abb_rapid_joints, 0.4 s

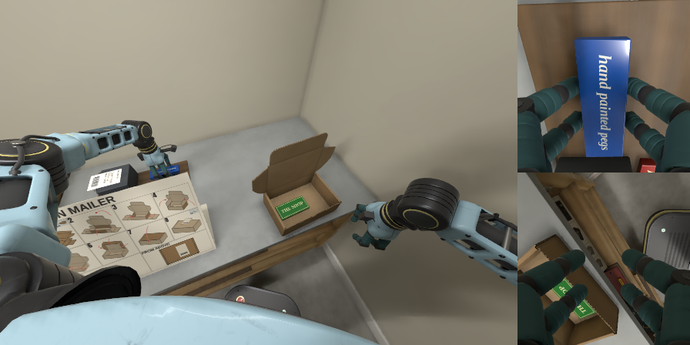R joints 33 71 -44 140 63 -91 -120, 359 -237 952, 17 0 -99, -99 0 -17, 31, tips 18 -24 131, 19 24 131, -19 24 131, -19 -24 131. L joints 82 59 -113 56 104 -63 25, 507 510 844, 1 0 -100, -86 -51 -1, 34, tips 18 25 131, 19 -26 131, -19 -25 131, -19 26 131. Torso joints 740. Base. Camera 128 16 1433, 61 12 -79, 20 -98 0
T_ROB_R: MoveAbsJ [32.8,71.1,-44.4,139.5,63.3,-90.7,-120.0], vmax, fine, tool0;
T_ROB_R: g_MoveTo 31.4;
T_ROB_R: Set_thumb [18.5,-23.8,131.0];
T_ROB_R: Set_index [18.6,23.8,131.2];
T_ROB_R: Set_middle [-18.6,24.4,131.1];
T_ROB_R: Set_ring [-18.6,-23.8,131.0];
T_ROB_L: MoveAbsJ [82.5,58.6,-113.1,55.8,104.1,-63.0,25.3], vmax, fine, tool0;
T_ROB_L: g_MoveTo 34.3;
T_ROB_L: Set_thumb [18.4,24.8,130.7];
T_ROB_L: Set_index [18.6,-25.7,130.8];
T_ROB_L: Set_middle [-18.6,-25.1,130.8];
T_ROB_L: Set_ring [-18.6,25.6,130.8];
Set_torso [740.1];
Set_base [0.0,0.0,0.0];

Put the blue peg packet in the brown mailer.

T_ROB_R: MoveAbsJ [32.6,71.0,-44.6,139.3,62.9,-90.5,-120.1], vmax, fine, tool0;
T_ROB_R: g_MoveTo 31.2;
T_ROB_R: Set_thumb [18.5,-23.9,131.0];
T_ROB_R: Set_index [18.6,24.4,130.6];
T_ROB_R: Set_middle [-18.6,24.3,131.6];
T_ROB_R: Set_ring [-18.6,-23.8,131.7];
T_ROB_L: MoveAbsJ [94.0,63.4,-114.9,78.4,96.3,-69.5,45.1], vmax, fine, tool0;
T_ROB_L: g_MoveTo 19.3;
T_ROB_L: Set_thumb [18.3,15.1,128.2];
T_ROB_L: Set_index [18.6,-9.9,126.0];
T_ROB_L: Set_middle [-18.6,-11.3,126.9];
T_ROB_L: Set_ring [-18.6,11.3,127.1];
Set_torso [742.1];
Set_base [0.1,0.0,0.0];
